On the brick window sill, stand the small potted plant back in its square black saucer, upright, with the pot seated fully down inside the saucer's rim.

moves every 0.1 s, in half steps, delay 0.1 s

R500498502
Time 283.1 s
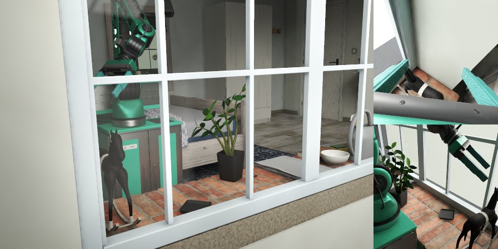C512 R418536557460563434414499551128e423421673

R506496513499504496500
R519492530499512492500
R536488551498522486500
R550486565497530481500
R559484581496534477500
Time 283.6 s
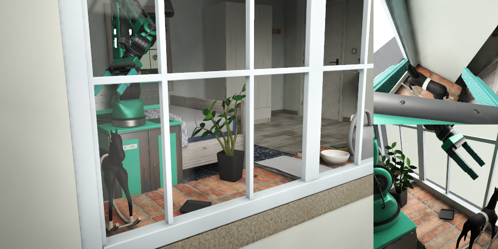C512 R424534564458565437421507561128e422421675

R566488588494538475500
R568490590492538474500
R570492593492538474500
R567496594492538476500
R567500596490538476500
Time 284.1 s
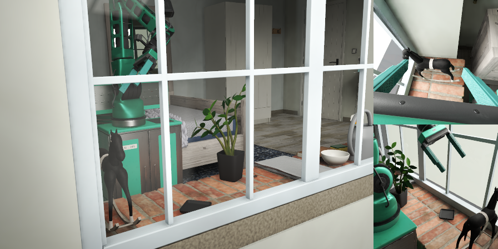C512 R441532587454571447449527581128e420421680

R569506597488538476500
R567508596488538476500
R565514594490536476500
R565516596488534476500
R563522596486532475500
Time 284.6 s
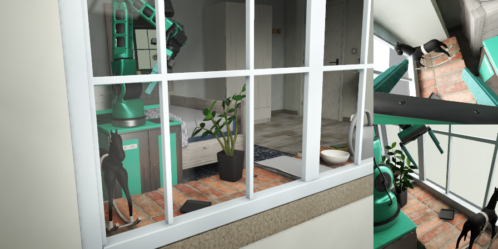C512 R459534611454575453486546588128e423421678

R561526593486530477500
R561532593486530477500
R562538591484528477500
R560542589484526475500
R558546587484526475500
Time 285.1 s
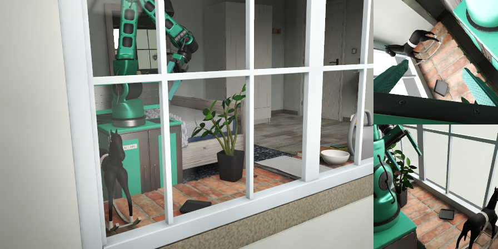C512 R476542635457577452519559578128e434421672

R556552587484524475500
R557558585482520475500
R554562578482518473500
R555568574484516473500
R553572570485514471500
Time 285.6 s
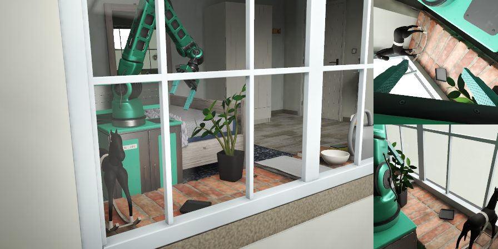C512 R491557655466577446548564560128e461427667

R552576565485510469500
R553582560485508467500
R552586553486506465500
R551590547488502463500e603580540
R550592541492500462500e591582540
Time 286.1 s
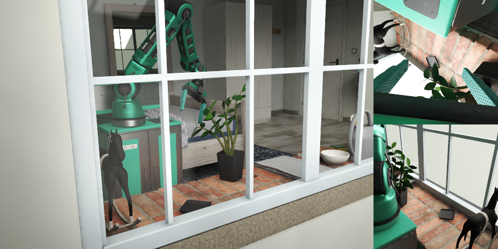C512 R505578671482575437570555546128e492444676

R553598533495498459500e570574552
R553598525499496457500e555570560
R552600517503494458500
R552598507507494461500
R551594500510492463500
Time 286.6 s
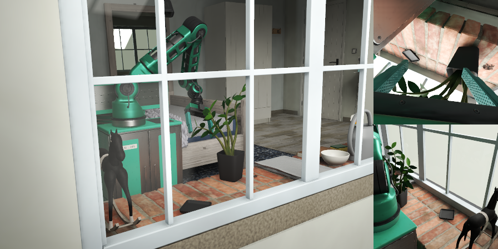C512 R519605677511575434584528546128e510465694

R548586494514490466500e535562520
R538572490515492472500e527550511
R528554490513494480500
R518532491510496488500
hold
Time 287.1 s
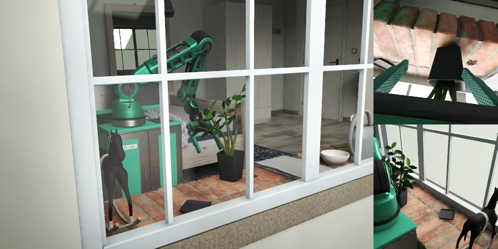C512 R529625675533576443586502552128e519482702

hold
R500498502
hold
hold
hold
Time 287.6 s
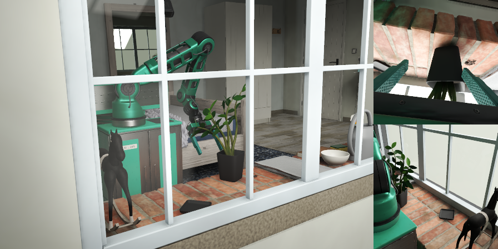C512 R530625675534576444585500552128e520483701

hold
hold
R511502494498494500500
R523506486498490500500
R529508483498482500500
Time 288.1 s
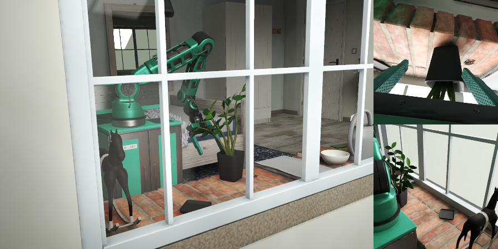C512 R531626674536575445584500555128e520483701

R531508485496476497500
R533506483497472495500
R535506484497468495500
R540506476493468493500
R547508473491472490500e520538487
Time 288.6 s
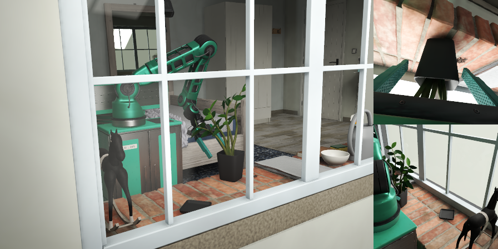C512 R541628669550573453568500573128e523487698

R555506463488484486500e515540505
R560502457487494482500e513546520
R560498457487498482500e509550534
R551498462487500482500e506550539
R537496472488500486500e505546533
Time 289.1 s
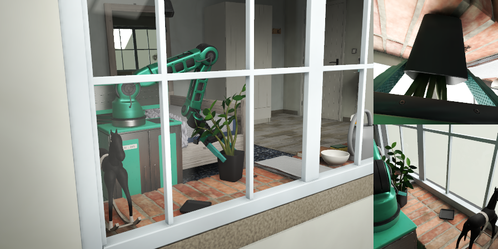C512 R556629658564560452560500580128e525497705

R527496482492500488500e505538521
R513494492e506524503
Re508514491
hold
R498498502498500500460
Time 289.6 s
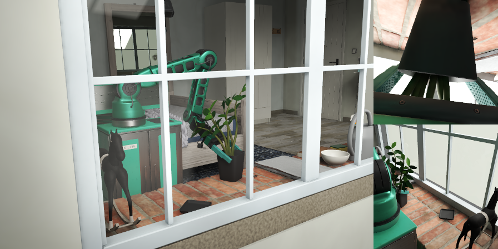C512 R561629654568553449560500580128e524503713

R498498502498500500460
R498500502500500500460
hold
hold
R498498502500502500490
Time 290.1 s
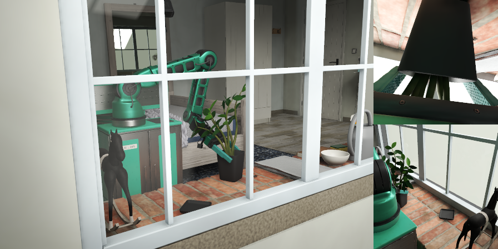C512 R561629654568553449560500580116e524504713

R498498502500502500490
R500498502500500500490
hold
hold
hold
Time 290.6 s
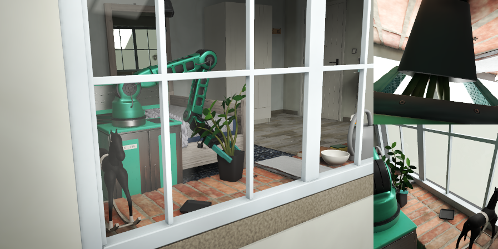C512 R561629654567553448561500580116e524503713

hold
hold
R498486500
R497472495500502500500
R490454486498506500500
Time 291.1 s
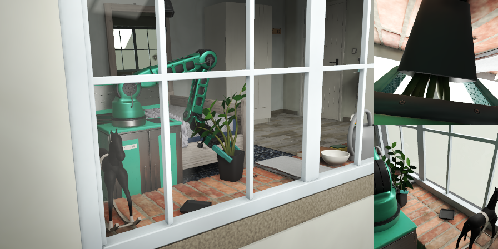C512 R561628654568553449560500580116e524503713

R484442477500510500500
R474444459500518500500
R465458441500526502500
R456474426498532502500
R451486419500534500500
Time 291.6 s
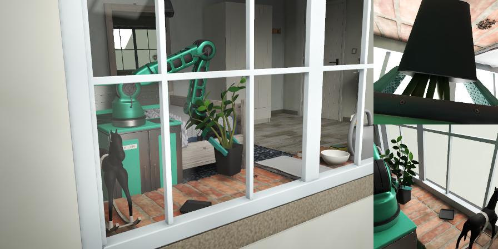C512 R555617643558553439573500569116e522491707

R447490414500536500500
R445492414500536502500
R442492411500538502500
R442494411500536502500
R438494409500536502500
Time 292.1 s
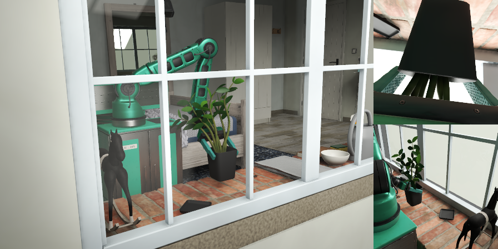C512 R541616619536552423591499541116e524489696

R436494408500536502500
R438492412502534502500
R437494414502534500500
R437494414500536500500
R436494410500536500500
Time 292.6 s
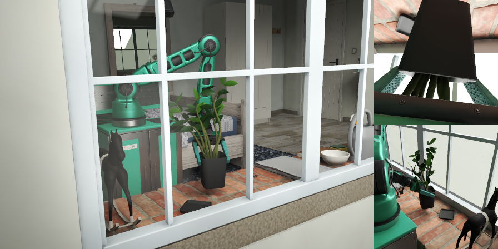C512 R524617595509553416599500510116e526487678

R435496414500536502500
R439496419500534500500
R443502428502532500500
R448502433502530500500
R458506446500524500500
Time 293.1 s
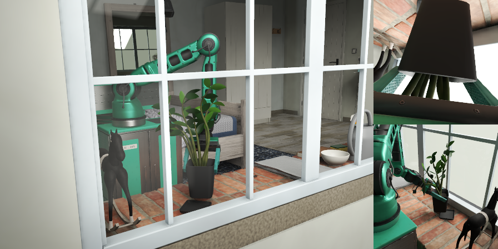C512 R508618572481553417598500478116e526487658

R466508460500518500500
R472510471500514500500
R485508483502510500500
R493502495
R498496502
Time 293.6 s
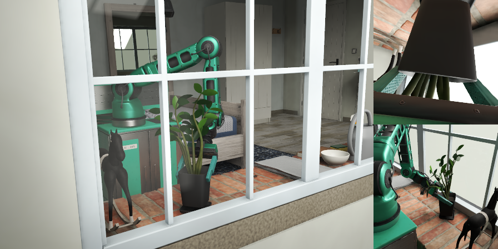C512 R501622563469553421593501464116e526491646

hold
hold
hold
hold
hold
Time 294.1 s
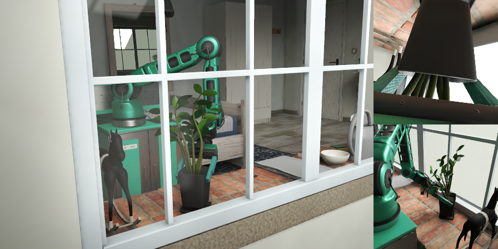C512 R501622563469553421593500464116e526491646

R499492504
hold
hold
hold
R499498504
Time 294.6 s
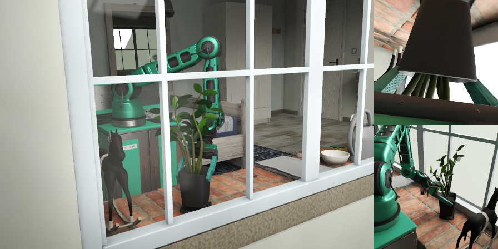C512 R501622563469553421593500464116e525491646

R500506502
R500512502
R499512504
R499510504
R499510504
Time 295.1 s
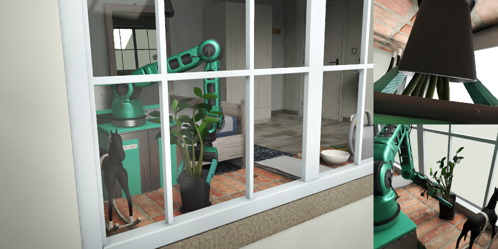C512 R501626563469552421593500464116e527494646

R499506504
R499502504
hold
R499496504
R499496504
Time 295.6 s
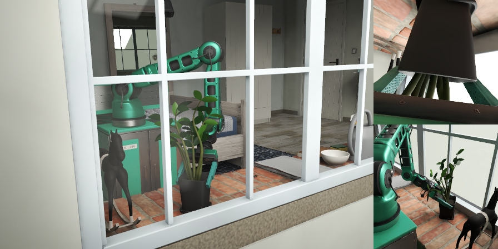C512 R501628563470553421593500464116e528497645

hold
R500500502500498500512
hold
R498500502500500500500
hold
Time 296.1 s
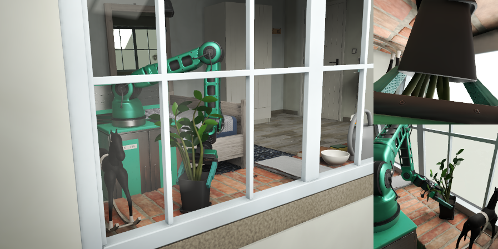C512 R501628563470553420594500465116e528497645

hold
hold
R501500506
R507498521
R512496538
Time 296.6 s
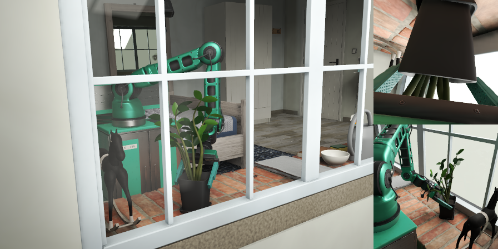C512 R501628563470553421594500465128e528497645

R521492558502500500500
R526488573502500498500
R530480586504500499500
R531472590504500499500
R532466588504500499500
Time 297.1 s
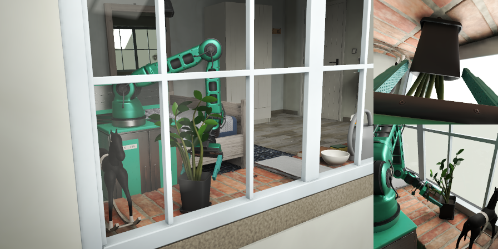C512 R508625581471555422594500465128e528493656

R528466578504502499500
R522468564504502499500
R515476545504500499500
R508486526
R503494509
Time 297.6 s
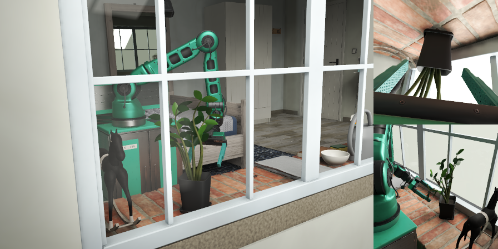C512 R515617598472558424594500465128e524482666

hold
hold
hold
hold
hold
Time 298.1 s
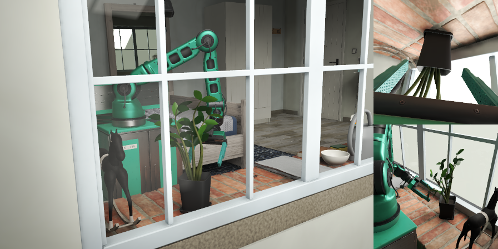C512 R515617598472558424594500465128e524481667

hold
hold
hold
hold
hold
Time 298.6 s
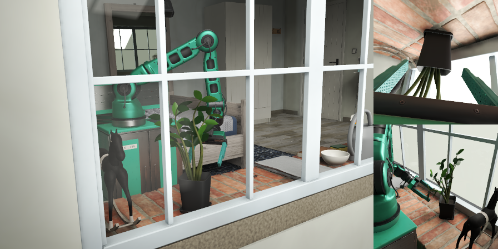C512 R515617598472558424594500465128e524481667

hold
hold
hold
hold
hold
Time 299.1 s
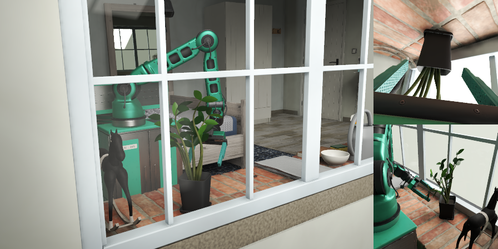C512 R515617598472558424594500465128e524481667

hold
hold
hold
hold
hold
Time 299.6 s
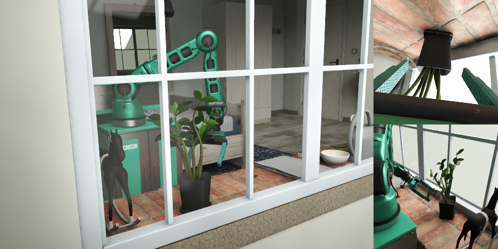C512 R515617598472558424594500465128e524481667

done
